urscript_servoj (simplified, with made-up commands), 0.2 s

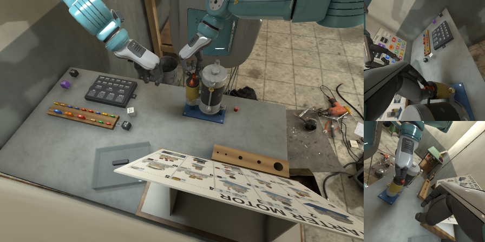R joints 111 44 -95 95 121 -62 -37, 494 -124 262, 0 0 -100, 11 99 0, 10, tips 15 29 124, 16 64 125, 6 44 74. L joints 114 18 -101 128 64 -67 57, 373 -17 204, 15 19 -97, -54 84 8, 1, tips 17 -35 124, 17 -58 125, 6 -44 70. Torso joints 290. Base. Camera 847 83 668, -49 -16 -85, -26 97 -4
right: servoj([1.9343, 0.7629, -1.6600, 1.6597, 2.1140, -1.0885, -0.6534])
right: rq_move(229)
right: set_thumb([0.015, 0.029, 0.124])
right: set_index([0.016, 0.064, 0.125])
right: set_middle([0.006, 0.044, 0.074])
left: servoj([1.9954, 0.3171, -1.7551, 2.2422, 1.1107, -1.1746, 0.9953])
left: rq_move(253)
left: set_thumb([0.017, -0.035, 0.124])
left: set_index([0.017, -0.058, 0.125])
left: set_middle([0.006, -0.044, 0.070])
set_torso([0.290])
set_base([0.000, 0.000, 0.0000])

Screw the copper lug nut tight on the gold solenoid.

right: servoj([1.9365, 0.7633, -1.6596, 1.6609, 2.1142, -1.0901, -0.6515])
right: rq_move(228)
right: set_thumb([0.015, 0.030, 0.125])
right: set_index([0.015, 0.064, 0.125])
left: servoj([2.0127, 0.3610, -1.7674, 2.1978, 1.2416, -1.0282, 0.7148])
left: rq_move(255)
left: set_thumb([0.016, -0.038, 0.124])
left: set_index([0.016, -0.055, 0.125])
left: set_middle([0.006, -0.044, 0.071])
